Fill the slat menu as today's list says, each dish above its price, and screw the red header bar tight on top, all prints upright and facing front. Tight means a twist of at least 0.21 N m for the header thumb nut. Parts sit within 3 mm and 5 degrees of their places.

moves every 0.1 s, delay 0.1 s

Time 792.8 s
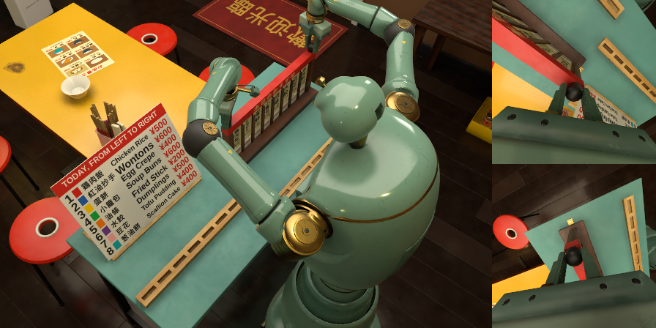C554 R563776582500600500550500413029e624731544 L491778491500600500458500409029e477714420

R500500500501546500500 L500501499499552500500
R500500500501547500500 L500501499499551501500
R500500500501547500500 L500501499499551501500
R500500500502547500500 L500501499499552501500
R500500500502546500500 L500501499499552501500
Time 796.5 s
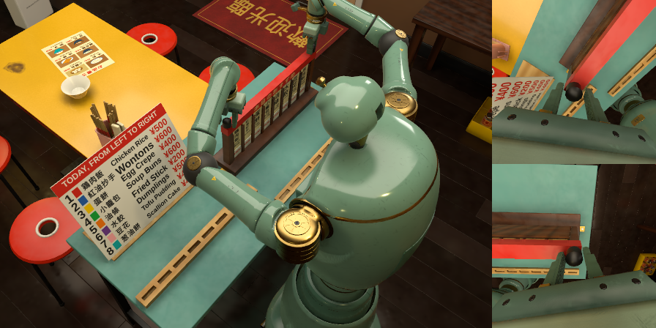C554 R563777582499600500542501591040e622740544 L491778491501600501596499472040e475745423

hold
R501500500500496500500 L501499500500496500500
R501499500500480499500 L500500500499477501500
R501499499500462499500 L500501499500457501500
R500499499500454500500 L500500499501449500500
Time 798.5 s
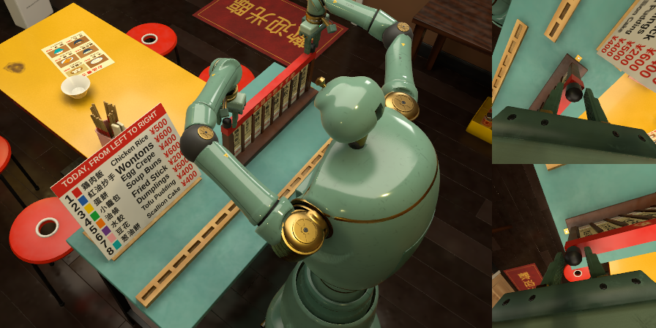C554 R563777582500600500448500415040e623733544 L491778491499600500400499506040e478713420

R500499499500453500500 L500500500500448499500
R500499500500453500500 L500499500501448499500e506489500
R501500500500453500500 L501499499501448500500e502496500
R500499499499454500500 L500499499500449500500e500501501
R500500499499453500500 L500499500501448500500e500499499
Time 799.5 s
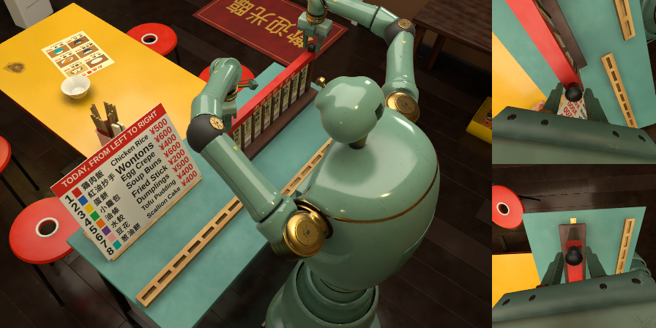C554 R563777582500600500590500457040e624730543 L491778491500600500523500403040e482706420

hold
hold
R500499500500501500460 L501499499500500500460
hold
L500500500
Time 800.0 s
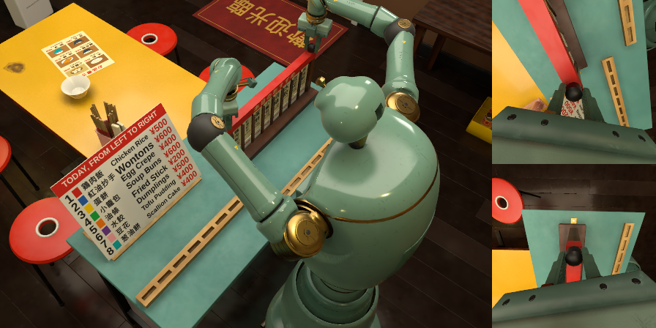C554 R563777582500600500591500458029e624730543 L491778491500600501525501403029e482706420

R500499500
R500499500500503500500 L500500499499504500500
R500499500501520500500 L500500499499523500500
R500499500501538500500 L500500499499543500500
R499499500501545500500 L500500499499550500500
R500499500501547500500 L499500499499552500500
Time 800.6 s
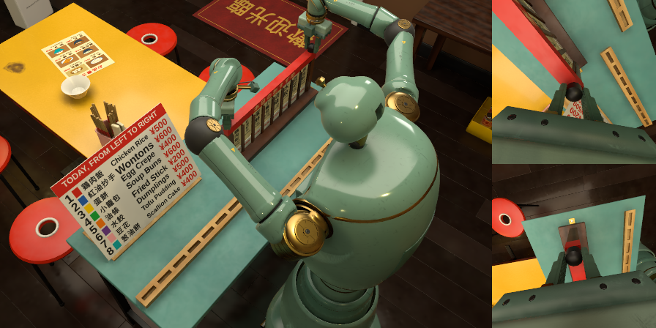C554 R563777582500600500568500426029e624731544 L491778491500600501481501402029e478711420

R500499500501547500500 L499501499499552500500
R500499500501547500500 L499501499499552500500
R500499499501547500500 L499501499499552501500
R500499499502546500500 L500501500499552501500
R500499499502546500500 L500501500499552501500
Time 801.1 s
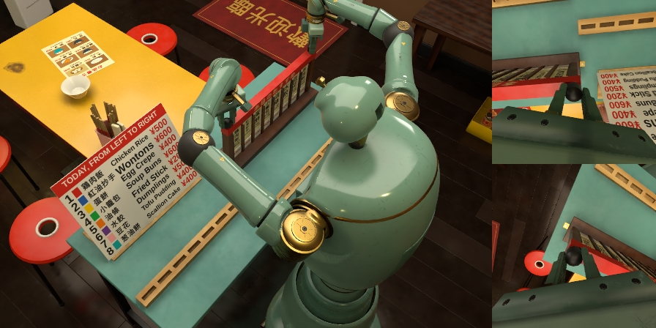C554 R563777582500600499483499401029e623733544 L491778491500600501407501464029e474722419

R499499499501547500500 L500501500499552501500
R499499499501547499500 L500501499499552501500
R499499499501546499500 L500501500499551501500
R500499499502546499500 L500502500499551501500
R500499499502546499500 L500502500500552501500
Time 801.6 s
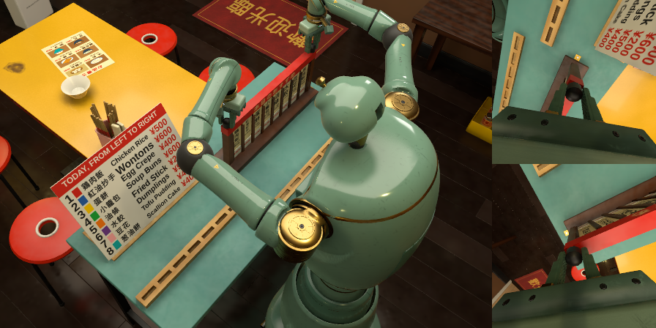C554 R563777582499600499412499452029e623735544 L491778491500600500419500559029e473731421

R499499499501547499500 L500502499500553500500
R499499499501547499500 L500502499500552500500
R499499499501546499500 L500502499499552500500
R499499499501546499500e499500500 L501502499499552500500
R499499499501546499500 L501502499499551500500
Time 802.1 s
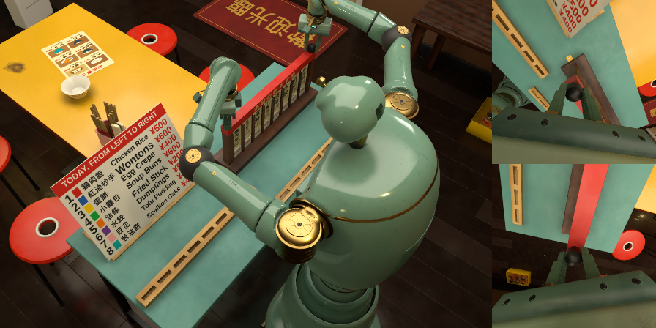C554 R563777582499600500408499539029e623737544 L491778491500600500508500600029e474740422

R499499499501547499500 L501502499499552500500
R499499499501546500500 L501502499499552500500
R499499499501547500500 L500502498499552500500e502506502
R499499499501546500500 L500502498499552501500e500499500
R499499499501546500500 L500502498499552501500e500499500
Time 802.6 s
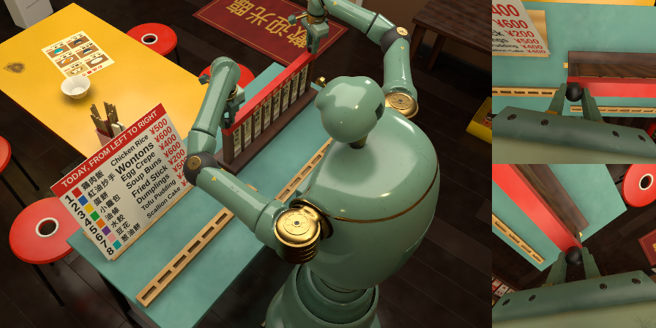C554 R563777582500600500474500597029e622739544 L491778491500600501588499547029e475745423

R499499499501547500500 L500502498499553501500e500499500
R499499499501544500500 L500502498499548501500
R499499499501527500500 L500502498499530501500
R499499499501509500500
L500502498499501501500
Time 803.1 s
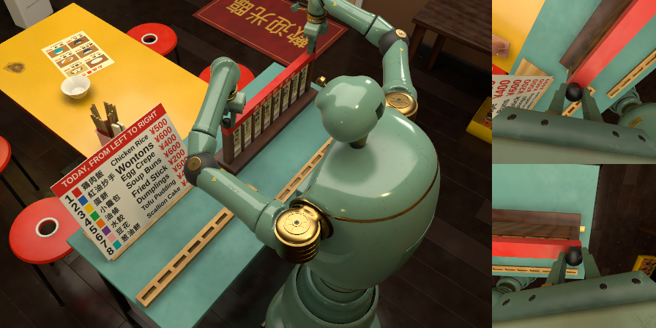C554 R563777582500600499542501591029e622740544 L491778491501600501596500472029e476746423

hold
L500500499500500500500
hold
hold
hold
L500500499500500500500
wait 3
R499499499501499500511 L500500499500500500511
hold
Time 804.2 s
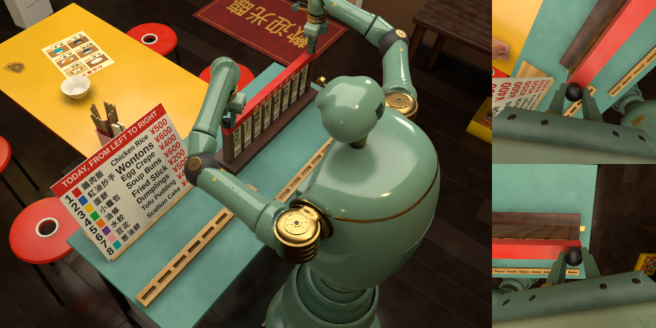C554 R563777582499600499542501591040e622740544 L491778491501600501596500472040e476746424

L500501499499499501500
R500500500501490499500 L500501499499486501500e497488498
R501500500500474499500 L500500500500467500500
R500499499499464500500 L500499499501455500500
R500499499500461500500 L500499499501452500500
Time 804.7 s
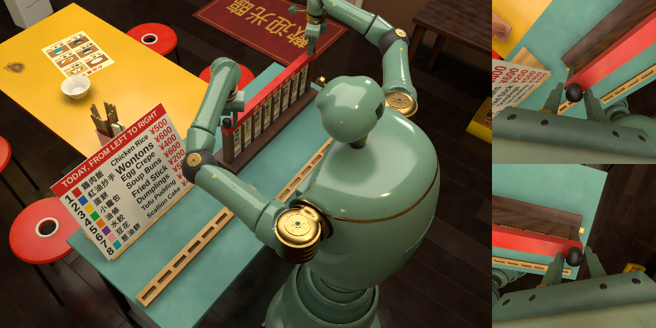C554 R563777582500600500509500600040e622739544 L491779491500600500599500515040e474740422

R501499500500461500500 L500499499501452500500
R501499500499462500500 L501499500501452500500e499489499
R500499500500462500500 L501499500500452500500
R500500499500461500500 L500500499500452500500
R501499499500462500500 L500499499501452500500
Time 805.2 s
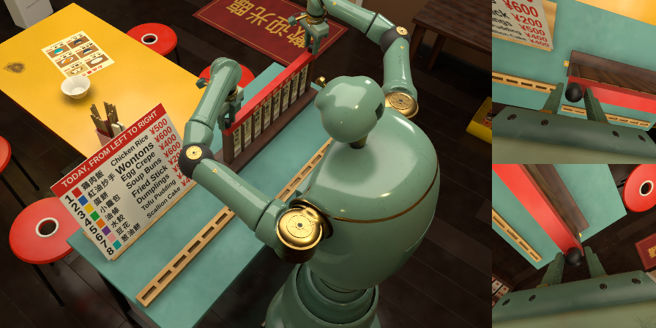C554 R563777582500600500439500579040e623737544 L491779491500600500547500588040e473733421

R501499499499462500500 L500498499501452500500
R500499500499462500500 L500499500501452500500
R500499500500461500500 L500499500501452500500
R500500500500461500500 L501499500500452499500
R500499499500462500500 L501499499500452499500
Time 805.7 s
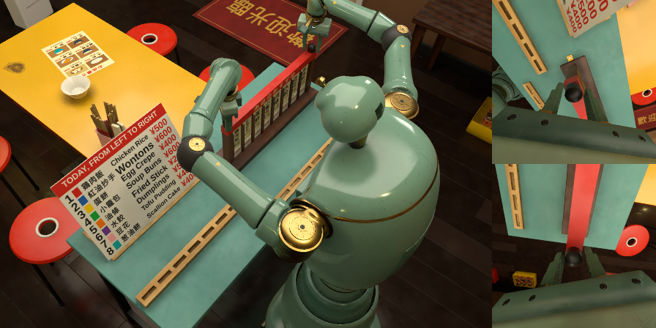C554 R563777582500600500401500516040e623735544 L491779491500600500457500590040e474724420

R500499499500472500500 L500499499501465500500
R501499500500488500500 L500499499500485500500
L500499499500497500500
L500499500
R500500499500500500460 L500499500500500500460
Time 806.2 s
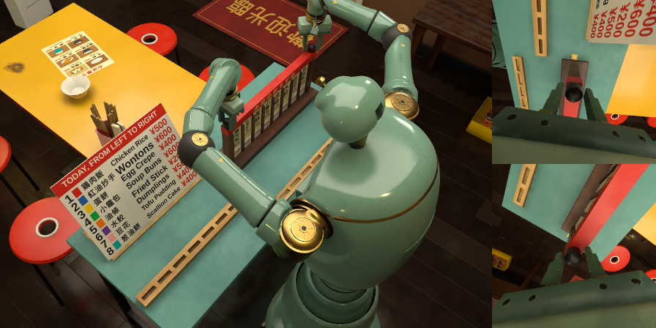C554 R563777582500600500400500491040e623735544 L491779491500600500430500572040e475721420

hold
hold
hold
L500500500500501500500
R499499500500511500500 L500500500500515500500
R499499500500527500500 L500500500500536500500
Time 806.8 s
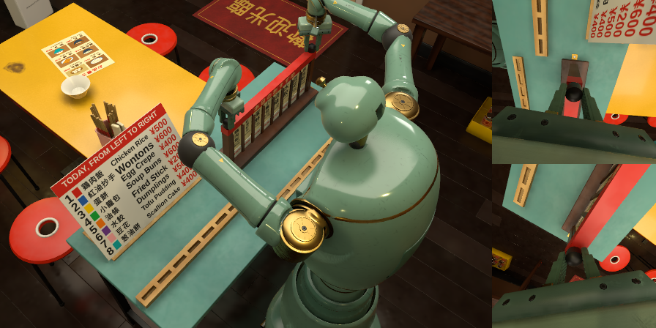C554 R563777582500600500400500497029e623735544 L491778491500600500437500578029e475722420

R499499500501536501500 L500500500500549500500
R499499500501538501500 L500500500499553500500
R499499500501539500500 L500500500499553500500
R499499500501539500500 L500500499499553500500
R499499500501539501500 L500501499499554500500
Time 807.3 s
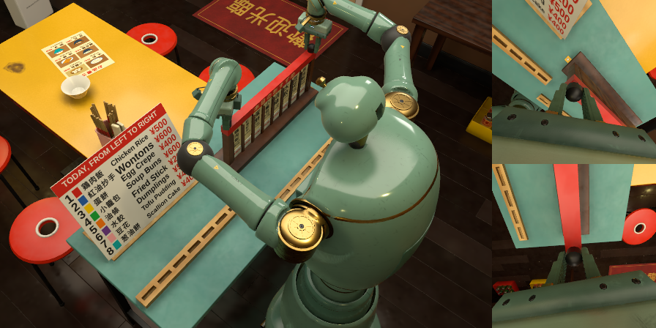C554 R563777582500600500423500564029e623737544 L491778491500600500531500595029e473732421

R500499500501539501500 L500501499499553500500
R500499500501539500500 L500501499499552501500
R499499500501538500500 L500501499499553501500
R499499500501527500500 L500501499499539501500
R500499499501512500500 L500501499499517501500
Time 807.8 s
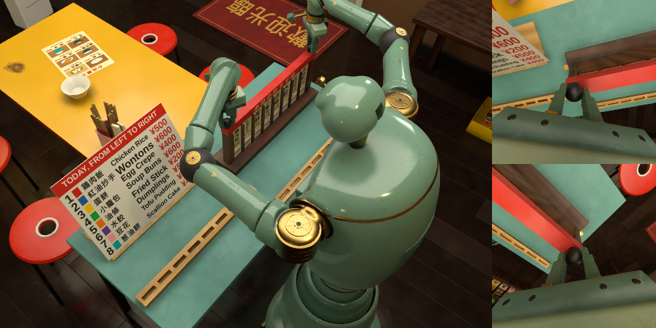C554 R563777582500600499480501598029e622739544 L491778491500600501595499531029e474740422

hold
R499499499501501500500
hold
hold
R500499499501505500500 L500501499499506501500
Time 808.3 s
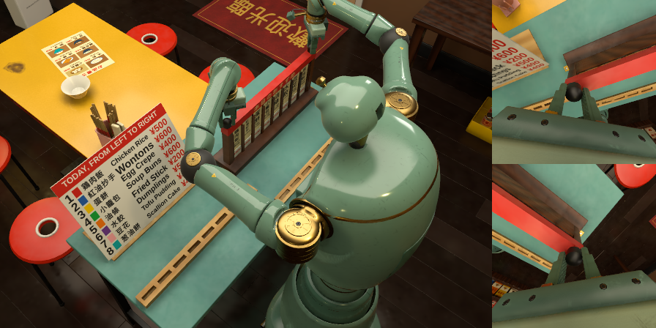C554 R563777582500600499483501598029e622739544 L491778491500600501596500528029e474741422

R500499499501512500500 L500501499499514501500
R500499499501511500500 L500501499500514501500
R499499499501506500500
hold
hold
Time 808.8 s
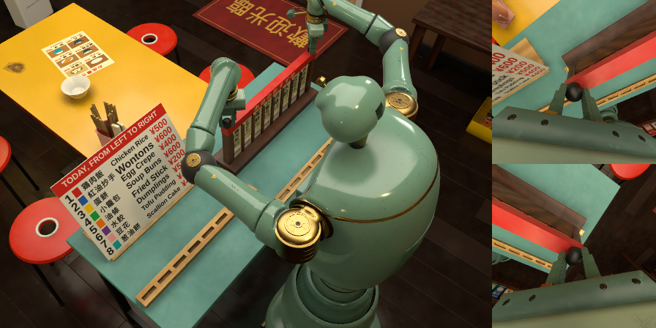C554 R563777582500600499496501600029e622739544 L491778491500600501599500513029e474742422

R500499499501504500500 L500501499499504500500
R500499499501507500500 L500501499499507500500
R500499499501505500500 L500501499500506500500
hold
hold
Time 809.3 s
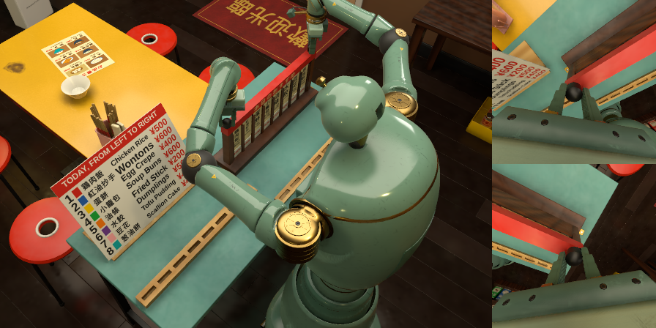C554 R563777582500600499501501600029e622739544 L491778491500600500600500507029e474742423

R499499499501501500524 L500501499500501501524
hold
hold
L500500500500500500500
R501498500 L500498500
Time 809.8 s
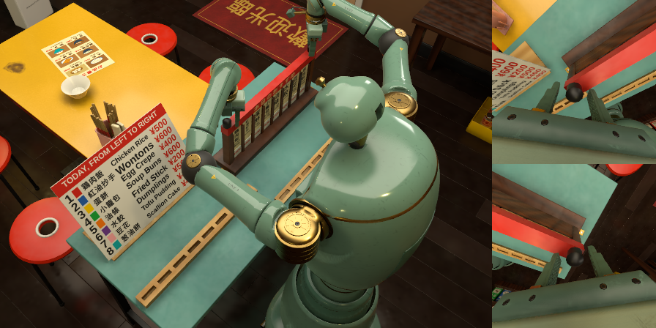C554 R563777582500600500502500600053e622739544 L491779491500600500600500506053e475743423

R501490500 L501489499
R501480500 L501479499
R503469499e498481500 L502469497
R508464501e502475498 L504465492
R523472504e514480496 L508473478
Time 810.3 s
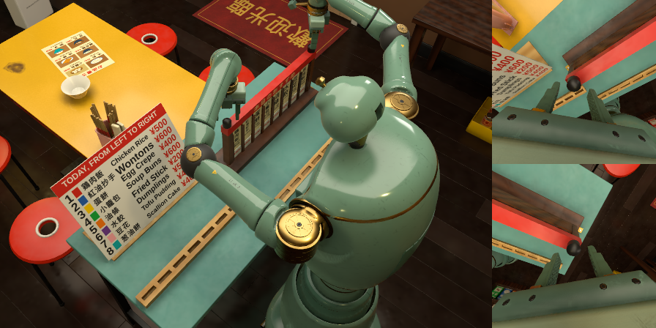C554 R564764583500600500502500600053e622732544 L491766490500600500600500506053e474732422

R538485507 L514485465
R546493509 L517493459
R547497510 L517497457
R546500509 L517500456
R544500509 L516501458
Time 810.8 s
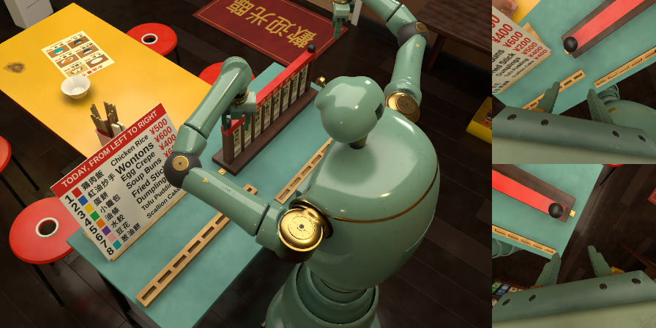C554 R588760588500600500502500600053e636731540 L500762468499600501600501506053e465727407

R536500507 L513501466
R525499505 L510500476
R513500502 L505500487
L502500496
hold
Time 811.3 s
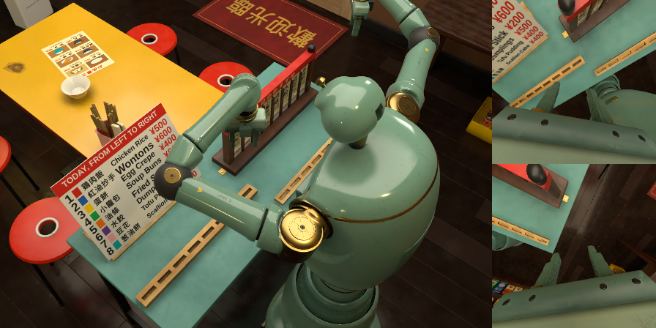C554 R600761590500600500502500600053e642732538 L504762457499600500600501506053e462725400

R500499500
hold
hold
hold
hold
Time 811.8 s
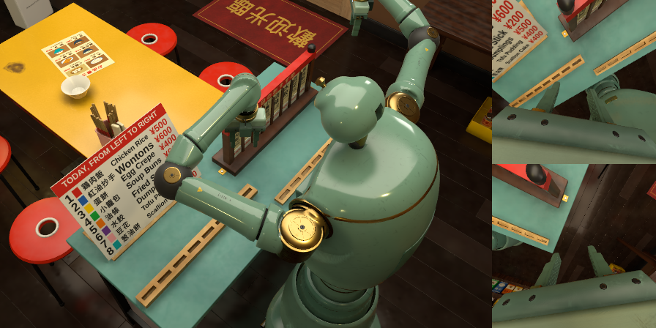C554 R600761590500600501502499600053e642732538 L504762457500600500600500506053e462725400

hold
hold
hold
hold
hold
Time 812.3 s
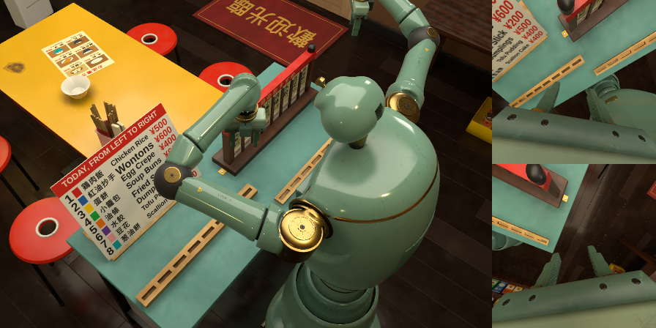C554 R599761590500600501502499600053e642732538 L504762457500600500600500506053e462725400

done
